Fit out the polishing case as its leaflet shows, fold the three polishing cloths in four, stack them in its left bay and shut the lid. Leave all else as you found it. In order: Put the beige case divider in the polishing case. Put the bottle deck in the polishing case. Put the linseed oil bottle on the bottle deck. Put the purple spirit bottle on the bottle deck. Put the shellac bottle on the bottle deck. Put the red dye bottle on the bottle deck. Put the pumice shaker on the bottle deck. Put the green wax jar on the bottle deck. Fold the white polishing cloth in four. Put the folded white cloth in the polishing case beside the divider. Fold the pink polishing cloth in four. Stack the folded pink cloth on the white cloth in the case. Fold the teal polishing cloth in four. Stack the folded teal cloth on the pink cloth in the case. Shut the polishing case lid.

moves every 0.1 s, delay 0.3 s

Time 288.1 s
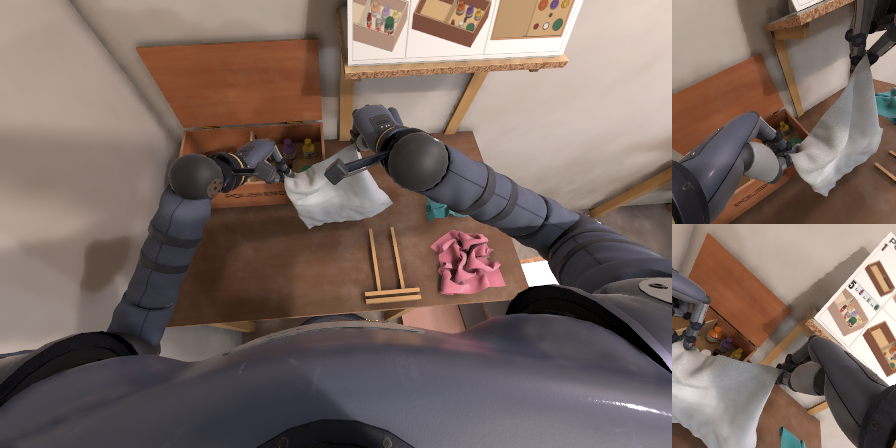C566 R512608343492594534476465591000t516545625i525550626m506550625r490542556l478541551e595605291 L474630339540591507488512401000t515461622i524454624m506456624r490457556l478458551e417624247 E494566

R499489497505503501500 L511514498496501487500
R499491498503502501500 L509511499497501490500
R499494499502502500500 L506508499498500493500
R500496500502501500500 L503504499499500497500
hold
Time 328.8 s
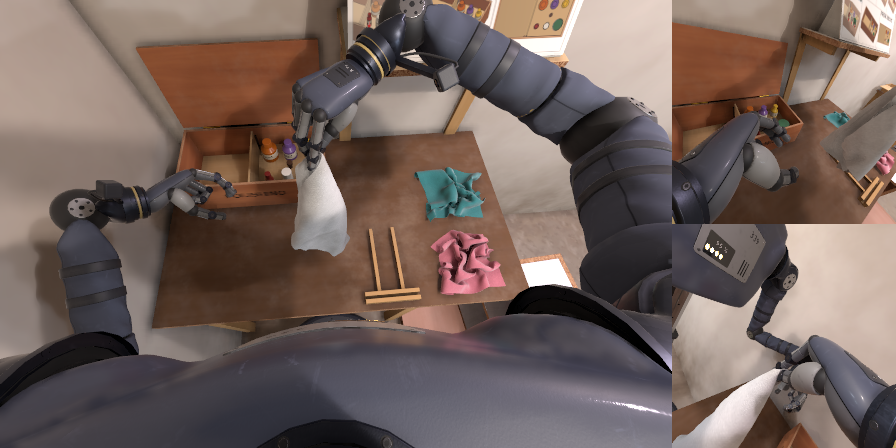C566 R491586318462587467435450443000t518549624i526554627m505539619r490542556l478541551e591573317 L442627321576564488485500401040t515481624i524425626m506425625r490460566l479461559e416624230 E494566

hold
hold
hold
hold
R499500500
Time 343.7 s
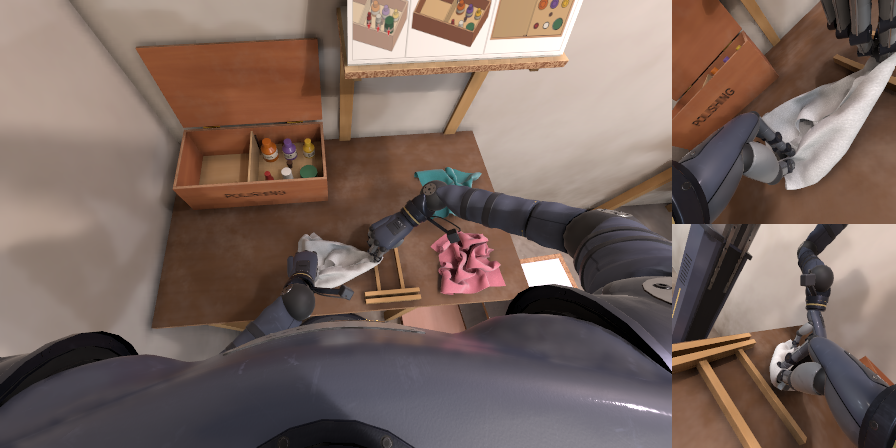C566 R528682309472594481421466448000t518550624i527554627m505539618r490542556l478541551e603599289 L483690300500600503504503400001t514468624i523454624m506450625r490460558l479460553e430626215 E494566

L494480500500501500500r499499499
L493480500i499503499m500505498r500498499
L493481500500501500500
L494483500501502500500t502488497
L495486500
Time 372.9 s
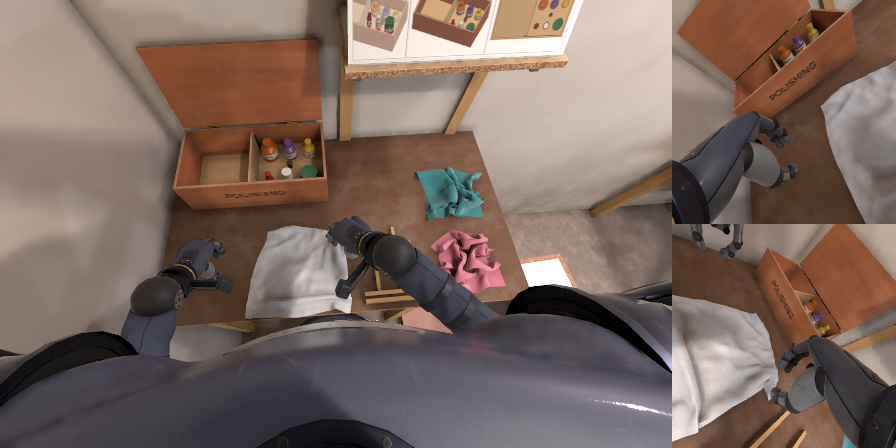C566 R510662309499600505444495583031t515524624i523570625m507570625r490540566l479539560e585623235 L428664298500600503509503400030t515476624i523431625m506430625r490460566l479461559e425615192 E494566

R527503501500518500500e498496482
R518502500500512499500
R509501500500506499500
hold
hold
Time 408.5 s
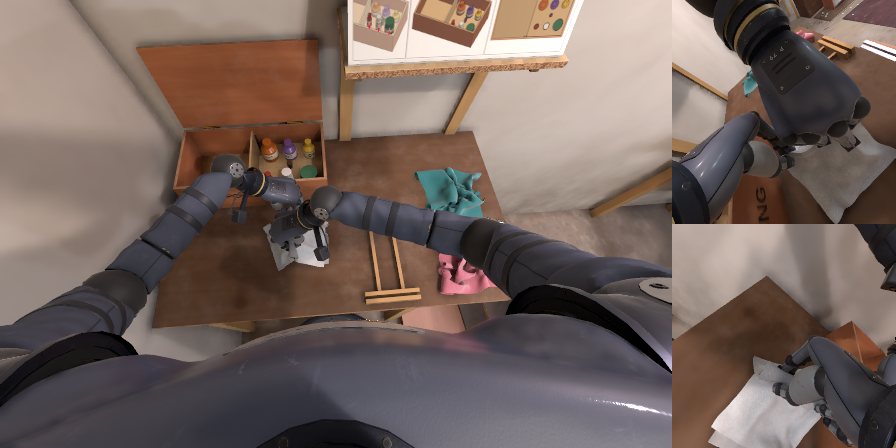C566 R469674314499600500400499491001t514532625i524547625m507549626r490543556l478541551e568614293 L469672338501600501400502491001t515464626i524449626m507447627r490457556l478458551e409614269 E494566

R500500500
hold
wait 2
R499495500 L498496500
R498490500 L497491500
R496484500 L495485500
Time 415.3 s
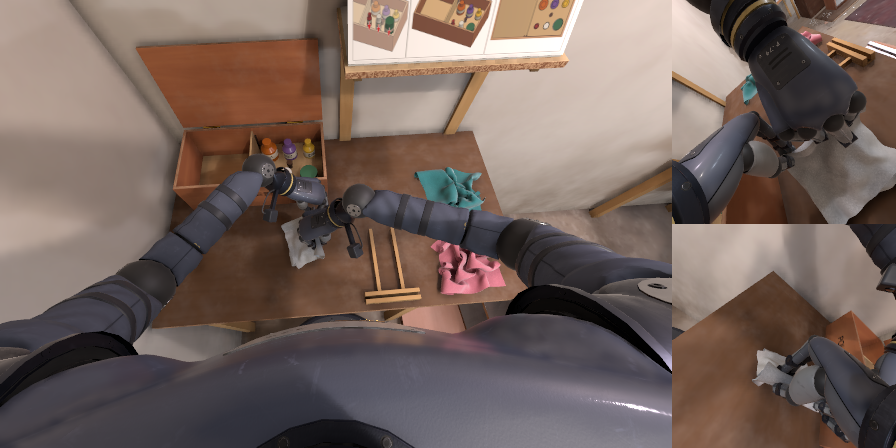C566 R488677316499600499400499491001t514532625i524547625m507549626r490543556l478541551e584611290 L487676339501600500400501491001t515464626i524449626m507447627r490457556l478458551e422616274 E494566

R515513501 L516512501
R515513502 L515512501
R514511501 L514511501
R512509501 L511509501
R509507501 L508507500
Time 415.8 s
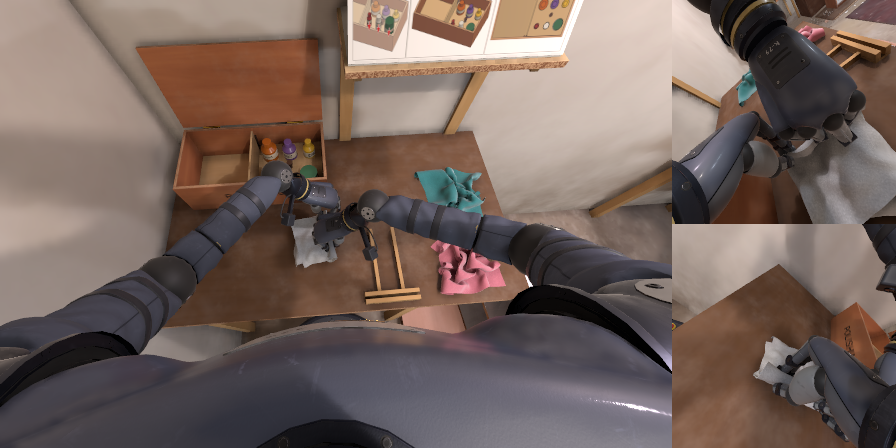C566 R497684316499600500400499491001t514532625i524547625m507549626r490543556l478541551e588611288 L495683340502600500400501491001t515464626i524449626m507447627r490457556l478458551e430617276 E494566

R506505500 L506505500
R502503500 L503503500
L501501500
hold
hold
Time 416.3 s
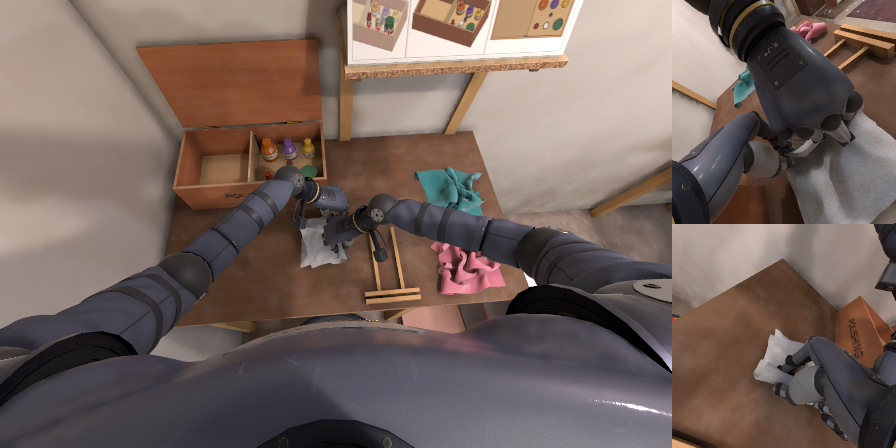C566 R502688317499600499400499491001t514532625i524547625m507549626r490543556l478541551e590611286 L500687340501600500400501491001t515464626i524449626m507447627r490457556l478458551e435617278 E494566

hold
Rt501513496i499497499m499496497r500500501 Lt501487496i498505498m499505497r500500501l500500501
Rt501502498i501509501m500508499r500500503l500499501 Lt501499498i500494500m499494498r500500503
Rt501491499i502520502m500520500r500498508l501498506 Lt500512499i501482501m499483499r500502507l501501504
Rt500486500i500520500m500523500r500499506l501498507 Lt500518499i500480499m499480499r500502508l501502505
Rt500486500i499518499m500517500r500499503 Li499483499
Rt500493500i498510499r500500502l500500503 Lt500508500r500501503
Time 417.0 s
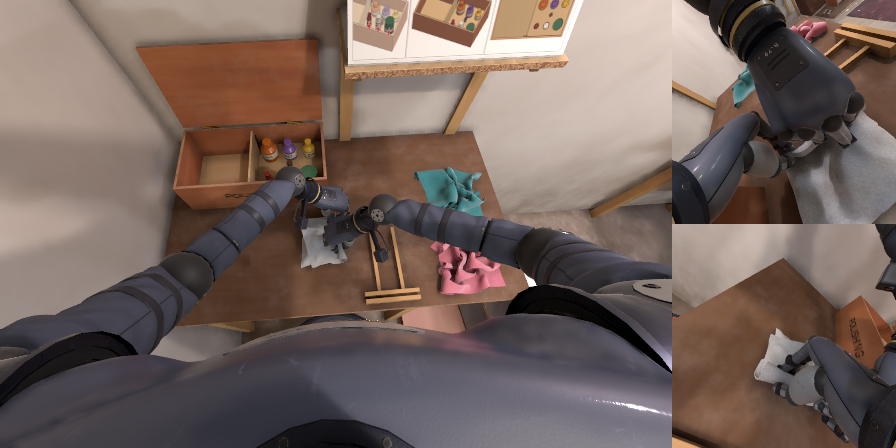C566 R502688317499600500400499491004t515534624i525552626m507553625r490542558l478541552e590611287 L500688340501600500400501491003t515463625i524446626m507443625r490457558l478458552e435617278 E494566

Lr500500502l500500502
Rr500500502 Lr500500501
Rr500500502 Ll500500502
hold
Rr500499501
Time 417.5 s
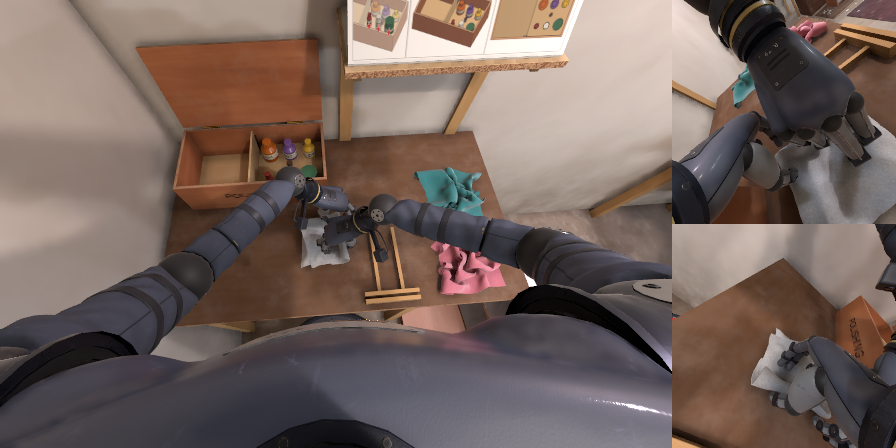C566 R502688317499600500400499491040t515519624i523574625m507574625r490541565l479539559e590611287 L500688340501600500400501491040t515481625i524425625m506425625r490459566l478460558e435617278 E494566

hold
Ll501501501
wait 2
R504495500 L501495500500498500500
R510489500 L502490500500496500500
R518485501 L501488499500493500500
R524483500500501500500 L501488499500491500500
R527483500500503500500 L501489499500490500500
R527483499500504500500 L500491499500490500500
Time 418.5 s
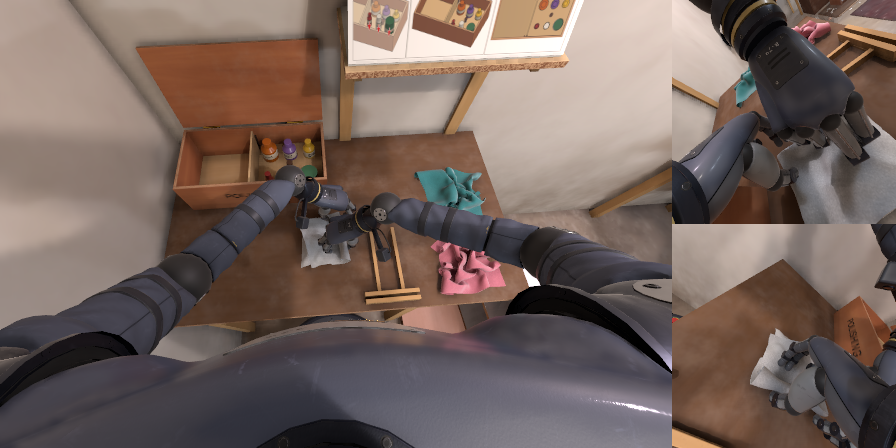C566 R504685317499600500400499491040t515519624i523574625m507574625r490540566l479539559e594608286 L501685340502600500401502487040t515481625i524425625m506425625r490459566l479461560e433618276 E494566

R527483499500506500500 L499493499500490500500
R527483500500508500500 L499495499500491500500
R527484499500510500500 L500496498500491500500
R525484499500511500500 L499497499500490500500
R525484498500511500500 L499497499500490500500
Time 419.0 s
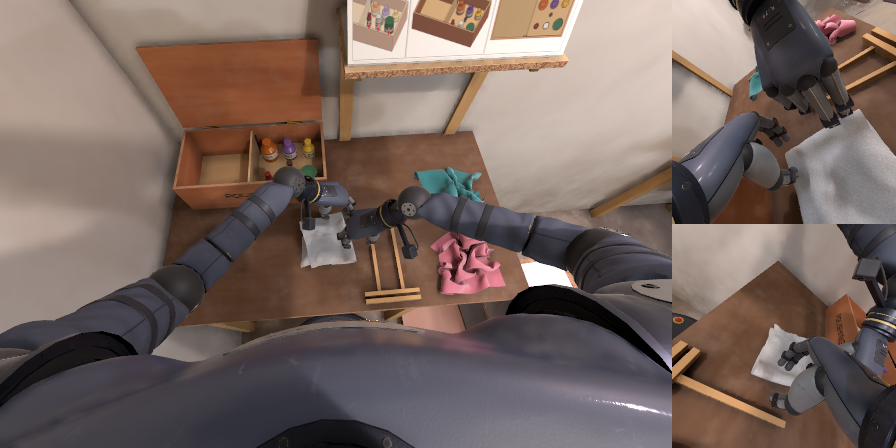C566 R519676317499600500400499499040t515519624i523574625m507574625r490540566l479539559e608600281 L501680340502600500405502469040t515481625i524425625m506425625r490459566l479461560e431620271 E494566

R525484499500511500500 L499497499500490500500
R525486499499511500500 L499498498500490500500
R524488499499511500500 L499498499500490501500
R525491499500511500500 L499499499500490501500
R525493500500511500500 L499499499500490500500
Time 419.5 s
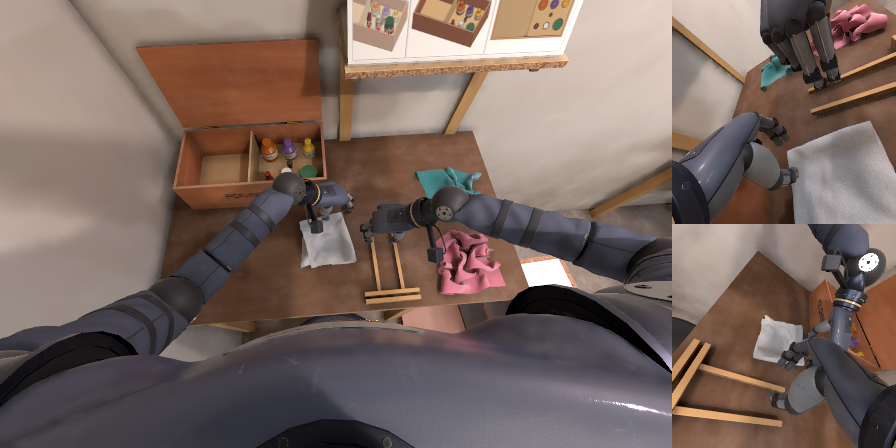C566 R533667317499600501402498519040t515519624i523574625m507574625r490540566l479539559e621591273 L500678339502600500412502452040t515481625i524425625m506425625r490459566l479461560e430622266 E494566

R525495499500511500500 L500499498500490500500
R525497499500511500500 L499500498500490500500
R525497499500511500500 L499501499501490500500
R524497499500511500500 L498501499501491500500e502503493
R521498499500510499500 L499501499500492500500e498501497
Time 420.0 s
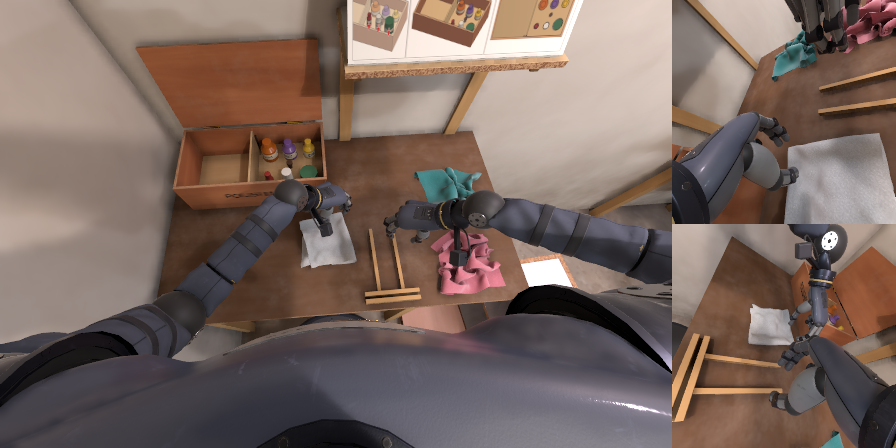C566 R546663316498600500408498539040t515519624i523574625m507574625r490540566l479539559e629581266 L500678339501600500423501436040t515481625i524425625m506425625r490459566l479461560e433625260 E494566

R518498500500508499500 L499501499500493500500
R514498500500506500500 L499501499500494500500
R510499500500504500500 L499500500500496500500e501500498
R505500500500502500500 L500500500e499499501
hold
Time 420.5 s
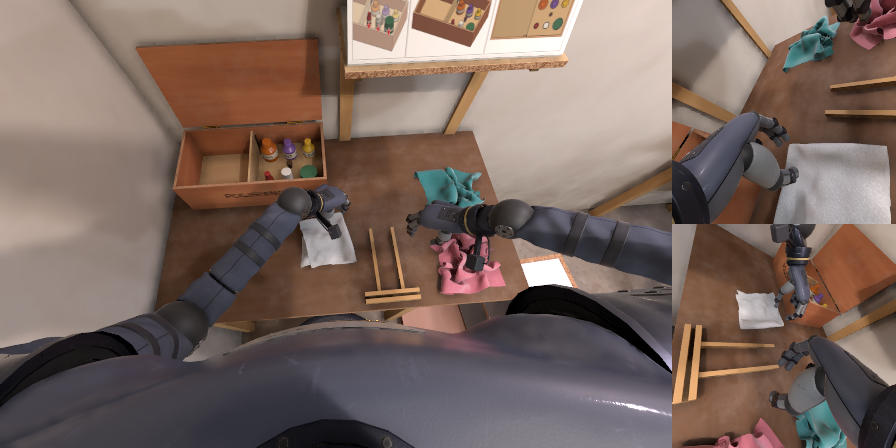C566 R558662316499600501416499555040t515519624i523574625m507574625r490540566l479539559e633573261 L499678338501600501434502425040t515481625i524425625m506425625r490459566l479461560e434626257 E494566

hold
hold
hold
L502502502500498500500t500505500i500495500m500495500
L504505504500496500500
L506509507500495500500
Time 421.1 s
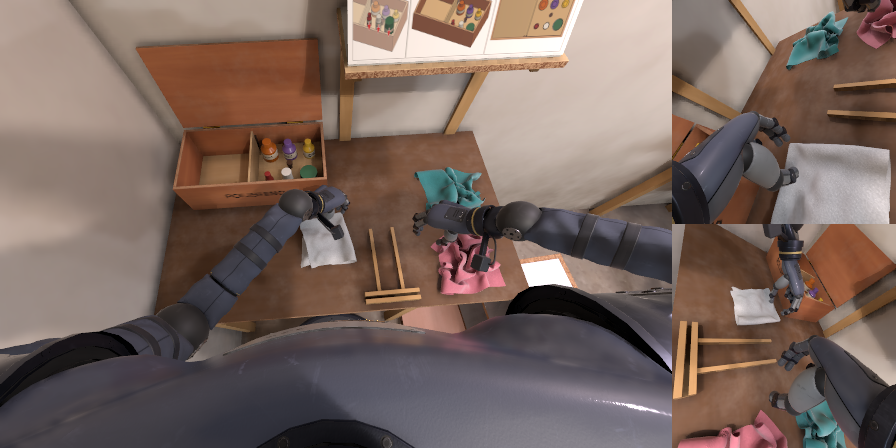C566 R559662316499600501418499557040t515519624i523574625m507574625r490540566l479539559e633572261 L499678338501600501435502424040t515481625i524425625m506425625r490459566l479461560e433626257 E494566

L508512508500494500500
L507516508500494500500
L506518507500495500500
L503517505500496500500
L501514502501497500500
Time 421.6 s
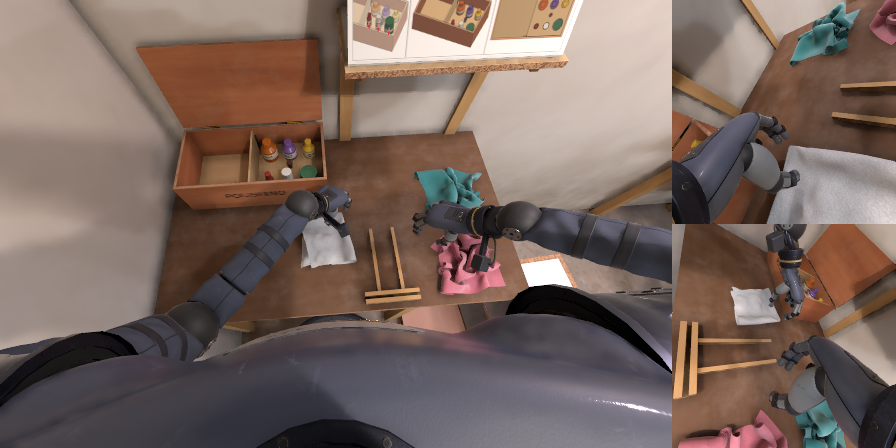C566 R559662316499600501418499557040t515519624i523574625m507574625r490540566l479539559e633572261 L502683341501600501442501419050t514486625i524420625m506421625r490459566l479461560e440626258 E494566

L500511500501498500500
L500508499
L500504500
hold
R500500500 Lt501500500
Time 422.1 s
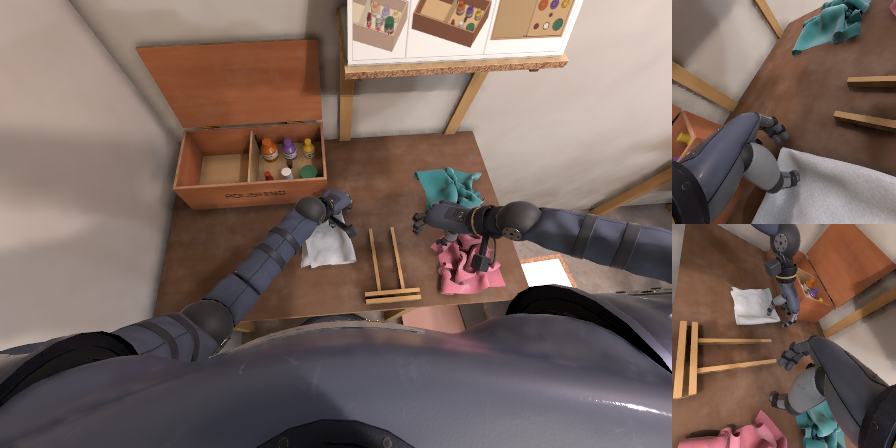C566 R559662316499600501418499557040t515519624i523574625m507574625r490540566l479539559e633572261 L503691343501600501447502415050t514486625i524420625m506421625r490459566l479461560e444626259 E494566

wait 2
Lt502500500
L500502499500500500500t501496500i500504500m500504500
Lt501495500i500505500
Li500505500m500504500
L500502500t501495500i500505500m500504500
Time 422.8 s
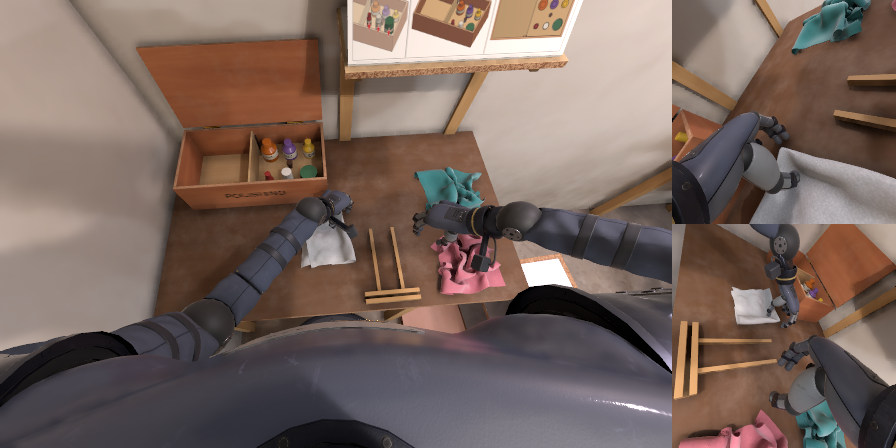C566 R559662316499600501418499557040t515519624i523574625m507574625r490540566l479539559e633572261 L503691343501600501447501415050t514486624i524421625m506421625r490459566l479461560e444626259 E494566

Li500505500m500504500
Lt501495500i500505500m500504500
Li500505500m500504500
Lt500495500i500505500m500504500
Lt500494500i500505500m500504500
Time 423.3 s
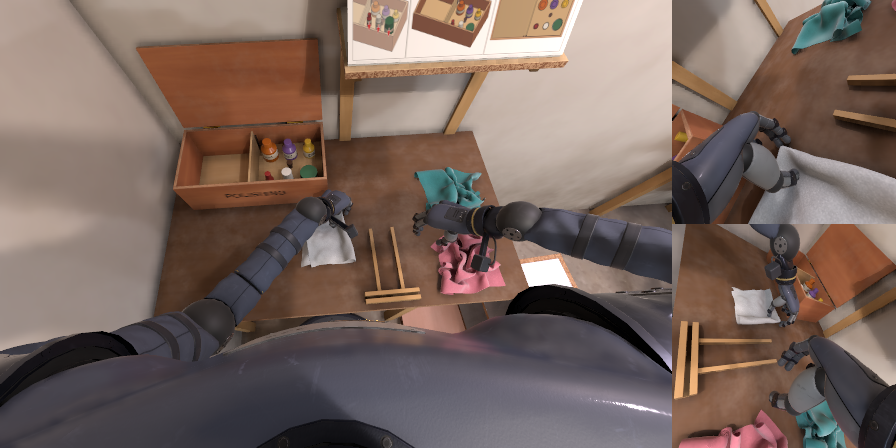C566 R559662316499600501418499557040t515519624i523574625m507574625r490540566l479539559e633572261 L503691343501600501447501415039t515483624i524430625m506428625r490459566l479461560e444626259 E494566

Li500505500m500504500
Lt501494500i500505500m500504500
Lt501494500i500505500m500504500
Lt501493500i500505500m500504500
Lt501493500i500505500m500504500
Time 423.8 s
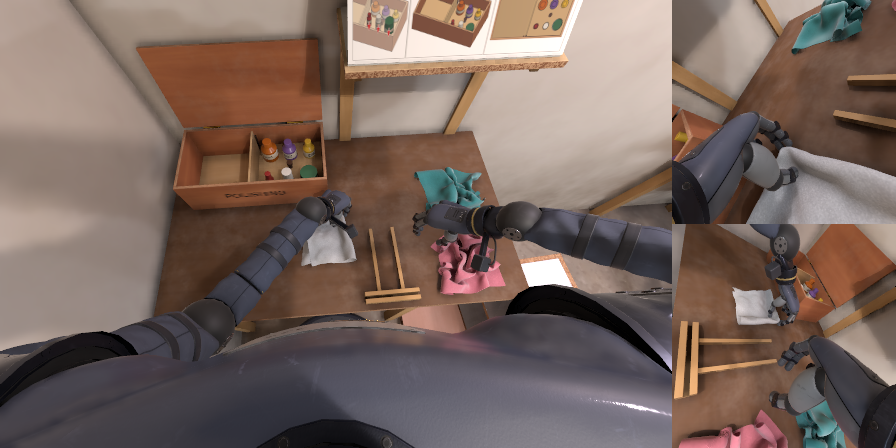C566 R559662316499600501418499557040t515519624i523574625m507574625r490540566l479539559e633572261 L503691343501600501447501415029t514480625i524438625m506434625r490459566l479461560e444626259 E494566

Lt501492499i500505500m500505500
Lt500492499i500506500m500505500
Lt500492500i500506500m500505500
Li500506499m500505500
Lt501493500i500507498m500505500
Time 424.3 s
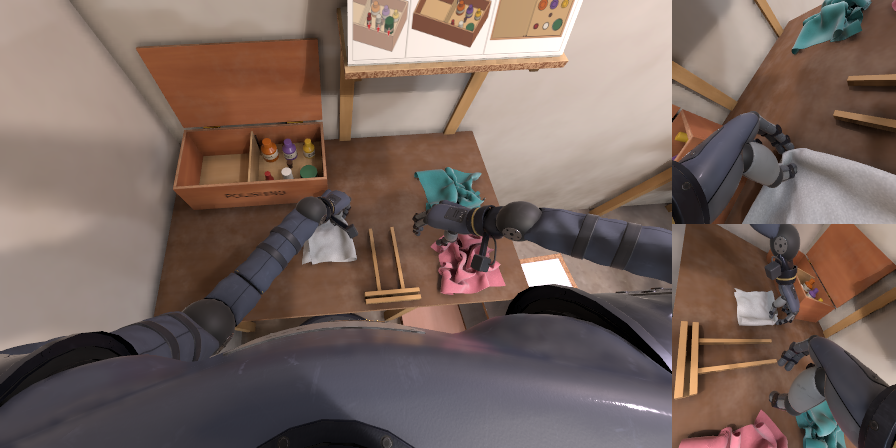C566 R559662316499600501418499557040t515519624i523574625m507574625r490540566l479539559e633572261 L503691343501600501447501415015t515473625i524445626m506441625r490459566l479461560e444626259 E494566

Lt501497499m500505500
Lm500506499
Lm500506499
Lm500506499
Lt501493499i499499500m500501499
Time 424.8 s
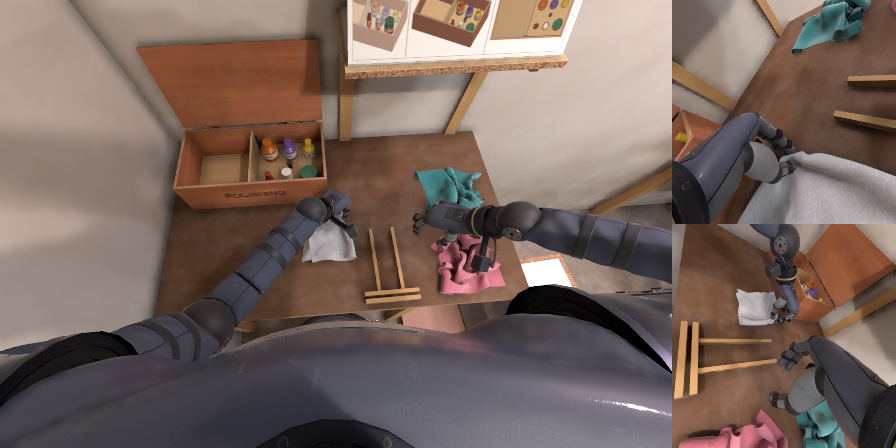C566 R559662316499600501418499557040t515519624i523574625m507574625r490540566l479539559e633572261 L503691343501600501447501415006t514471625i525452625m506447626r490459566l479461560e444626259 E494566

L499503499t501488498i498501500m500503498r500500498l500499498
Lt502485496i498503499m499504497r500500497l501500497
Ll501500497
Li499505498m499505497r500500497l501500497
Lt502488497m500505498r500500497
Ll500500498
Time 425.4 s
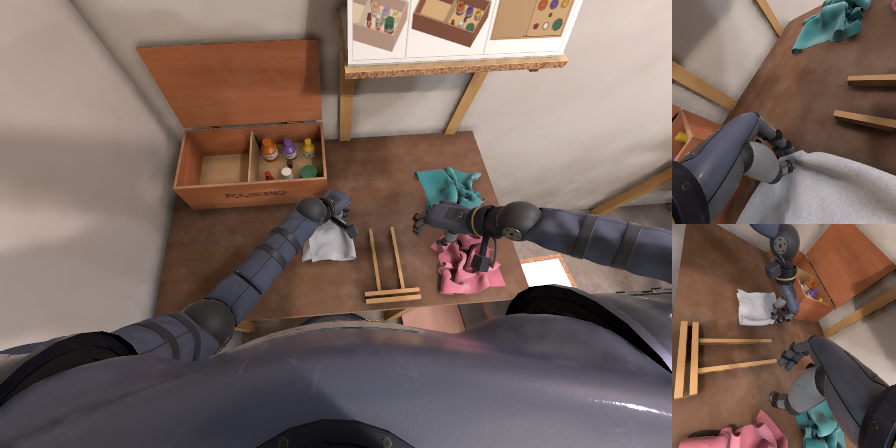C566 R559662316499600501418499557040t515519624i523574625m507574625r490540566l479539559e633572261 L503691343501600501447501415002t514468624i523452625m506449625r490460564l479461557e444626259 E494566

Lr500500497l500500498
L500502500l500500498
L499498499r500499497l500499498
L498493498l500499498
L498486496r500499498
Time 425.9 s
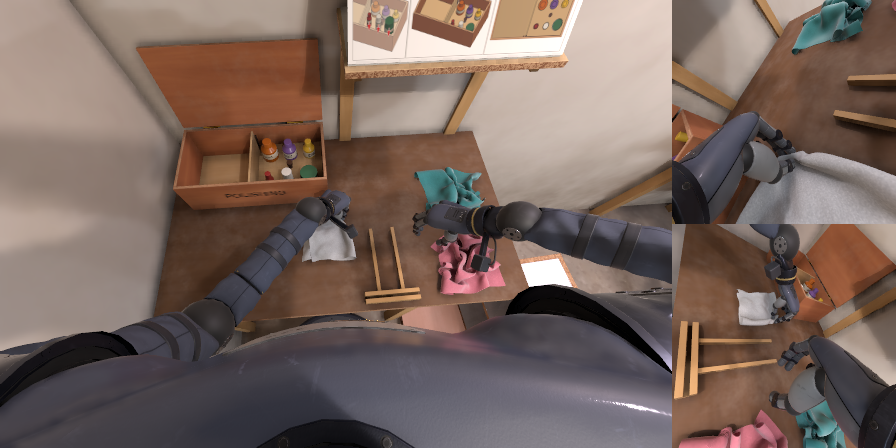C566 R559662316499600501418499557040t515519624i523574625m507574625r490540566l479539559e633572261 L503691343501600501447501415002t515468625i524452625m506450625r490460559l479461553e444626259 E494566

L497480495t501488497r500499499l500499499
L496478494r500499499
L496478494r500499499l500499499e487500499
L497479495m499505498r499499499e483498503
L496479495e484498503
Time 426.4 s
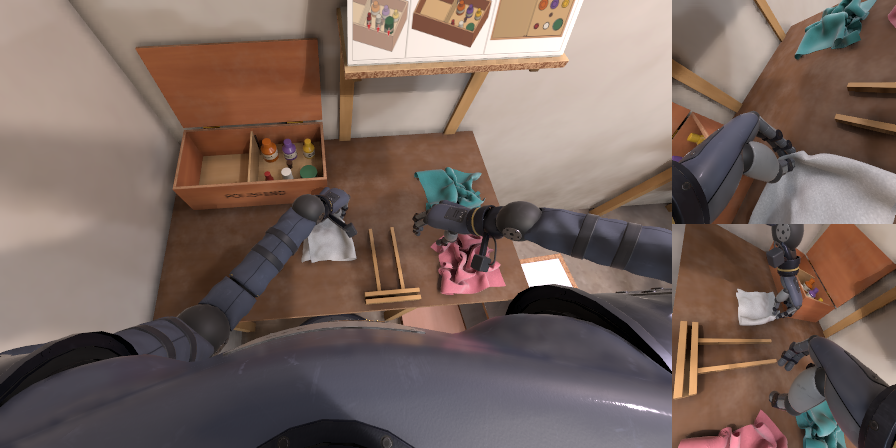C566 R559662316499600501418499557040t515519624i523574625m507574625r490540566l479539559e633572261 L502683341501600501447502415001t515467625i524451625m506450625r490458557l478459551e441627256 E494566

L496479494e484498503
L496479493i498506498r500499500e483497504
L495479492e486497502
L495479493500499500500e489498500
L495480493t502487496m500506497e489498502
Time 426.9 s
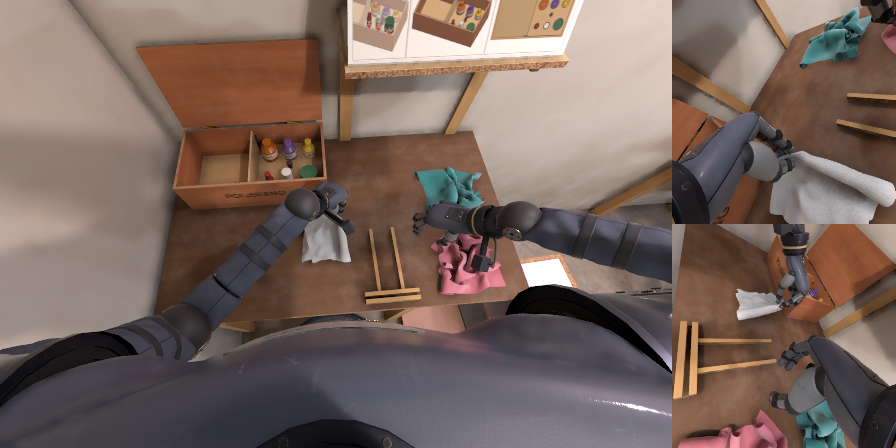C566 R559662316499600501418499557040t515519624i523574625m507574625r490540566l479539559e633572261 L500671338501600501447502415001t515466625i524451625m506450625r490457556l478458551e433626257 E494566

L494480493500499500500e489498502
L494480493500498500500
L494480492
L494480492499498500500
L493480493499497500500
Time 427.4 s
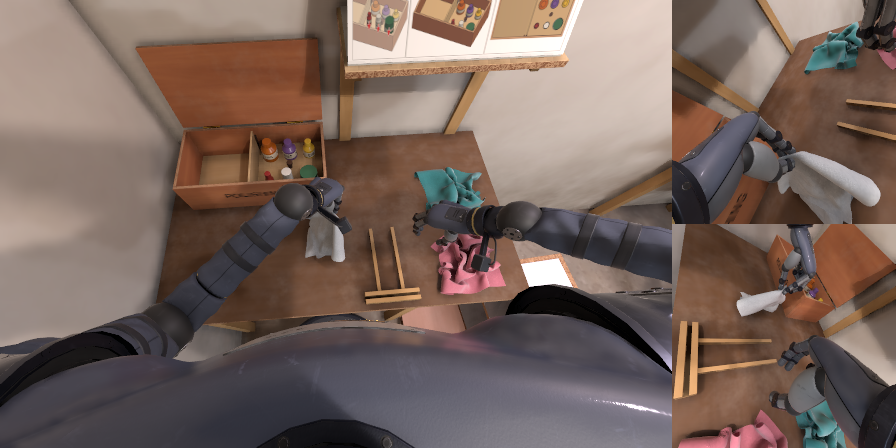C566 R559662316499600501418499557040t515519624i523574625m507574625r490540566l479539559e633572261 L497660334501600502449502414000t515467625i524452625m506451625r490457556l478458551e427625257 E494566

L493480493500497500500
L493480493500497500500
L492480494500495500500
L492480495500494500500
L491480495500494500500
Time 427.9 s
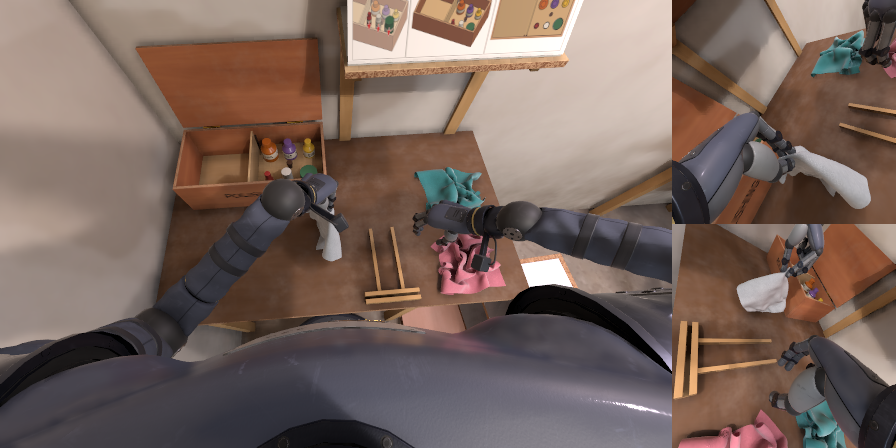C566 R559662316499600501418499557040t515519624i523574625m507574625r490540566l479539559e633572261 L493649330501600502453502412000t514467625i524452625m506451625r490457556l478458551e425625255 E494566

L491480496500493500500
L491481497500492500500
L492482498501493500500
L493484498501494500500
L493487498500494501500
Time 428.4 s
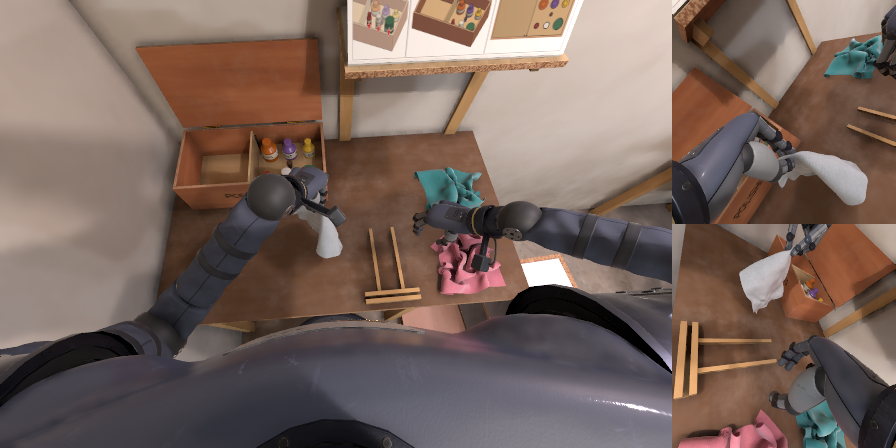C566 R559662316499600501418499557040t515519624i523574625m507574625r490540566l479539559e633572261 L489639328501600502465503406000t514467625i524452625m506451625r490457556l478458551e425625255 E494566

L495490499500495501500
L497493500500497500500
L498496500
hold
hold
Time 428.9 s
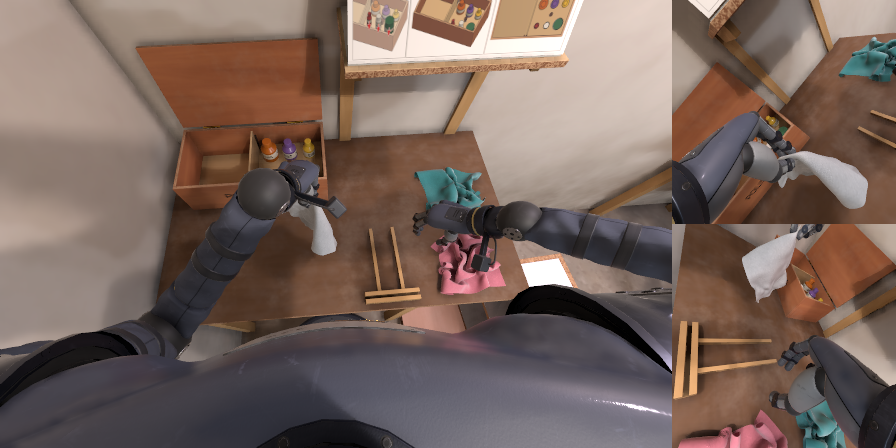C566 R559662316499600501418499557040t515519624i523574625m507574625r490540566l479539559e633572261 L486632327501600503474504404000t514467625i524452625m506451625r490457556l478458551e427625255 E494566

hold
hold
hold
hold
hold
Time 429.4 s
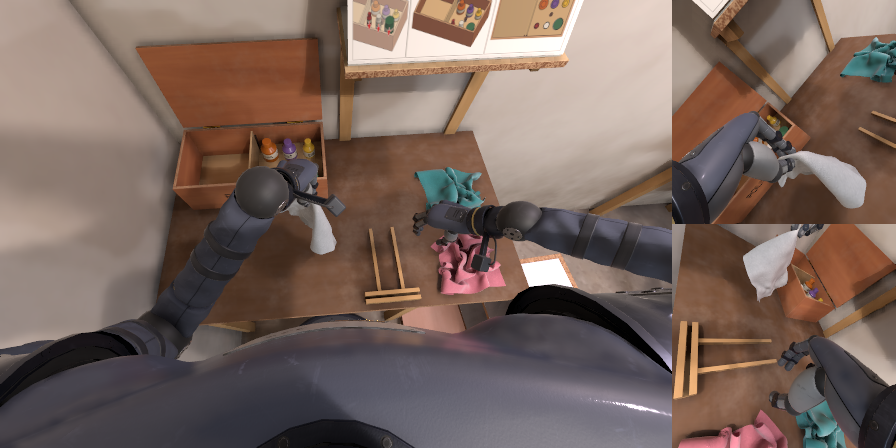C566 R559662316499600501418499557040t515519624i523574625m507574625r490540566l479539559e633572261 L485632327501600503474503404000t514467625i524452625m506451625r490457556l478458551e427625256 E494566

hold
hold
hold
hold
hold
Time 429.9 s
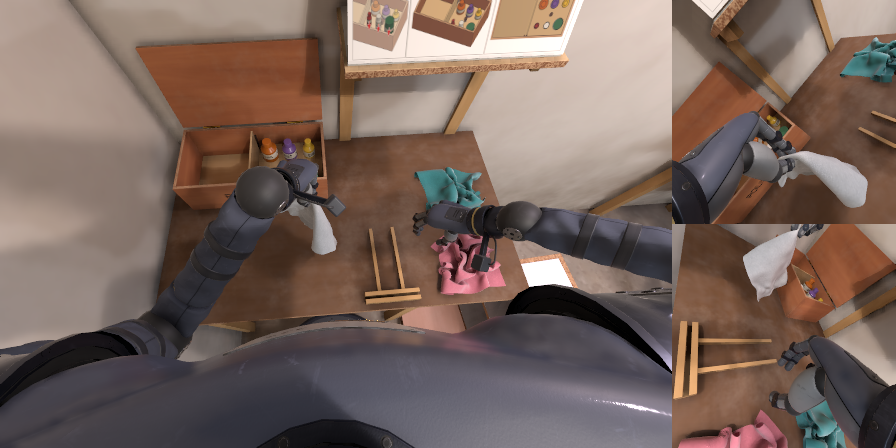C566 R559662316499600501418499557040t515519624i523574625m507574625r490540566l479539559e633572261 L485632327501600503474503404000t514467625i524452625m506451625r490457556l478458551e427625256 E494566

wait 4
L497500500500498500500
L493500500500495500500
L488500499501493500500
L484500499501491500500
L483500500501490500500
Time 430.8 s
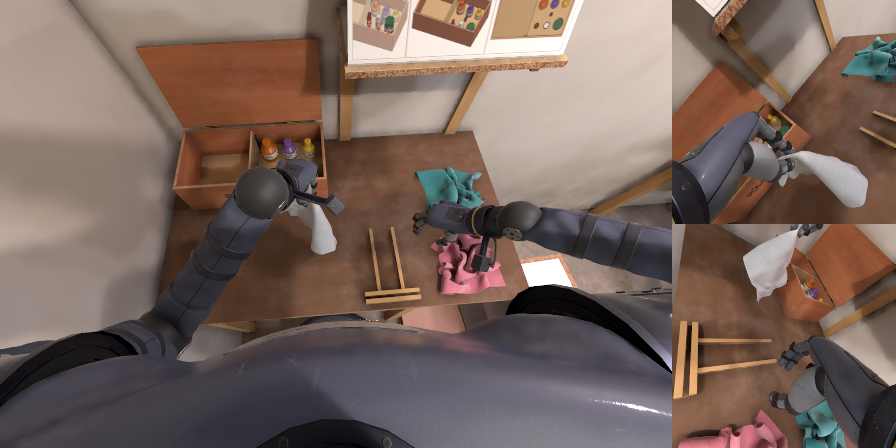C566 R559662316499600501418499557040t515519624i523574625m507574625r490540566l479539559e633572261 L484632327501600503477503403000t514467625i524452625m506451625r490457556l478458551e427625255 E494566

L483500500500490501500
L483499500500490501500
L483500500501490500500
L483500500501490500500
L483500499500491500500
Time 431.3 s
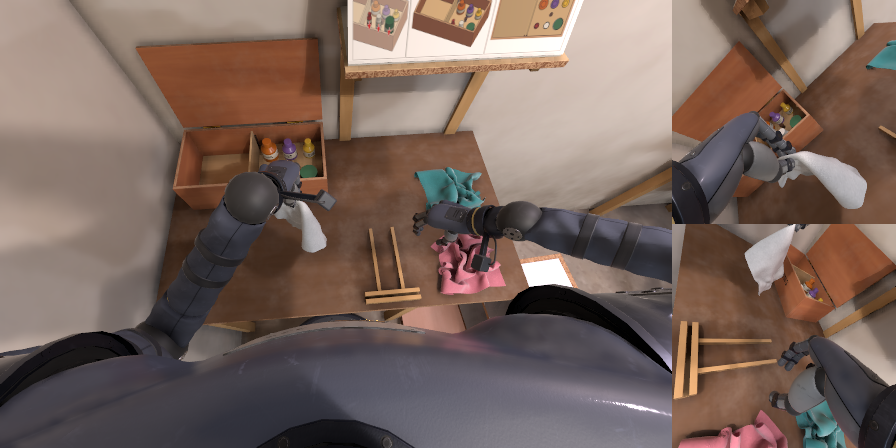C566 R559662316499600501418499557040t515519624i523574625m507574625r490540566l479539559e633572261 L475632327500600504495504400000t514467625i524452625m506451625r490457556l478458551e425626251 E494566

L483500500500490500500
L483500500501490500500
L484500500501490501500e496499496
L484500500500490501500
L483500500500490500500
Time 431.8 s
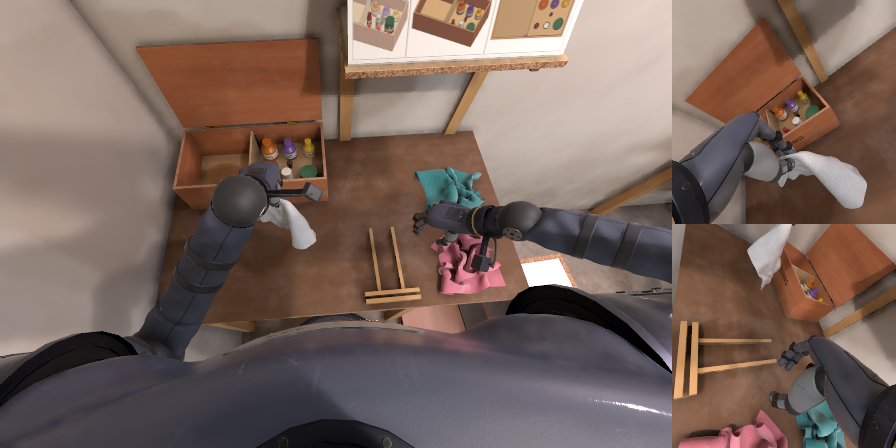C566 R559662316499600501418499557040t515519624i523574625m507574625r490540566l479539559e633572261 L466632327499600506513506401000t514467625i524452625m506451625r490457556l478458551e424626247 E494566

L482500500501490500500
L480500500501490501500
L479500500500491501500
L478501500500491500500
L476501500501490500500
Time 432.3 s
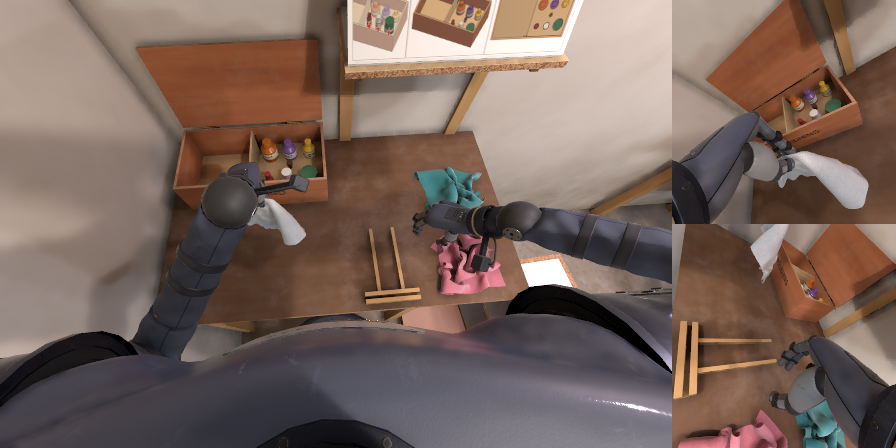C566 R559662316499600501418499557040t515519624i523574625m507574625r490540566l479539559e633572261 L457632327498600506531507405000t514466625i524452625m506450625r490457556l478458551e423626245 E494566

L474502501501490501500
L474502501501490501500
L473502501501490501500
L473501501500490501500e492498497
L473501501500490501500e492498498
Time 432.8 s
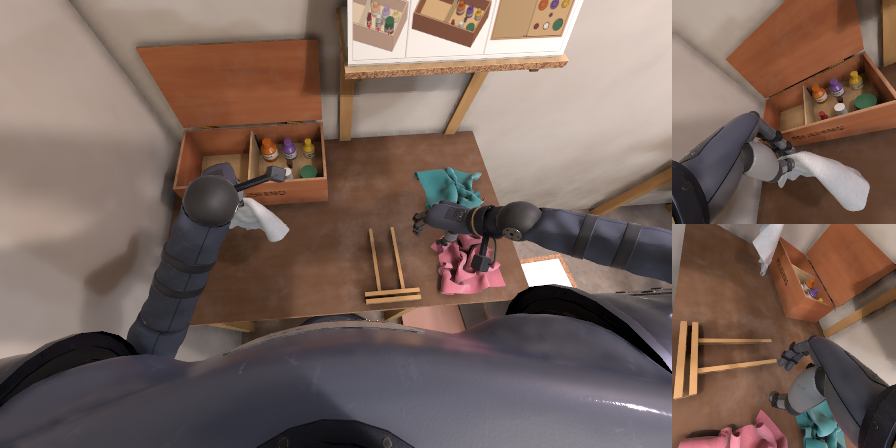C566 R559662316499600501418499557040t515519624i523574625m507574625r490540566l479539559e633572261 L444633327496600507547508412000t514466625i524452625m506450625r490457556l478458551e421626241 E494566

L473501502501490500500e493498497
L472502501501490500500
L474502501500491501500
L484501501500494501500
hold
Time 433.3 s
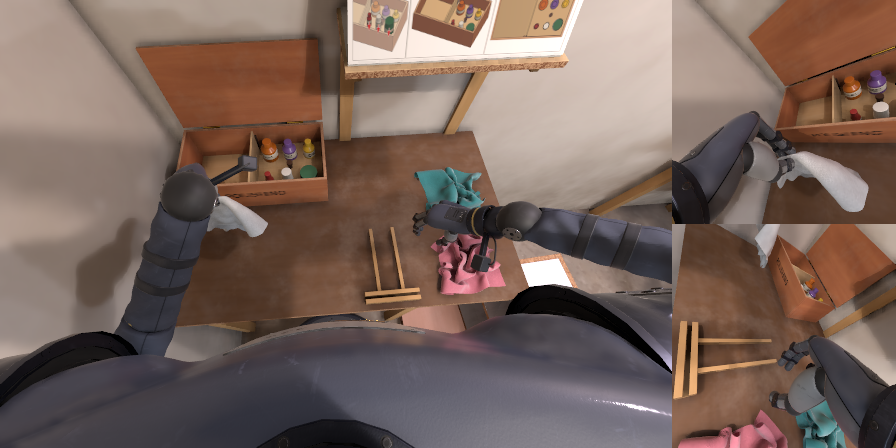C566 R559662316499600501418499557040t515519624i523574625m507574625r490540566l479539559e633572261 L429634328494600507563509423000t514466625i524452625m506450625r490457556l478458551e417625240 E494566

hold
hold
hold
hold
L488501503501497500500
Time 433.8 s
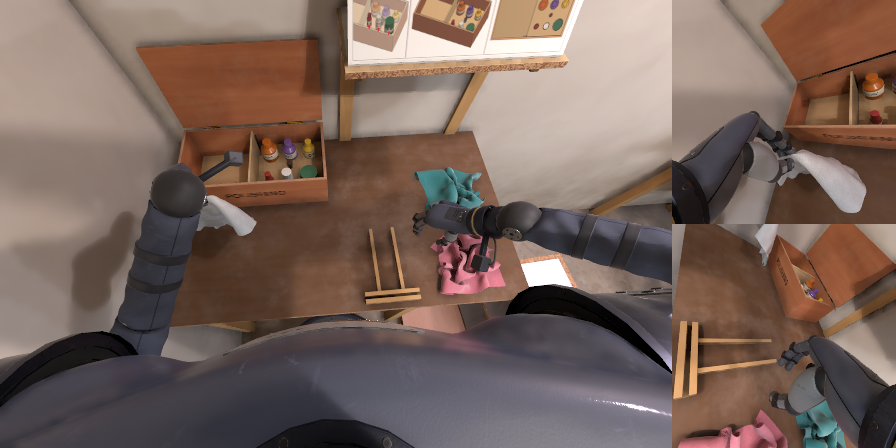C566 R559662316499600501418499557040t515519624i523574625m507574625r490540566l479539559e633572261 L424634328493600507567510426000t514466625i524452625m506450625r490457556l478458551e416625240 E494566

L477503506501494500500
L473505508501493501500
L474504511501494501500
L476504514501496501500
L478505517501497501500
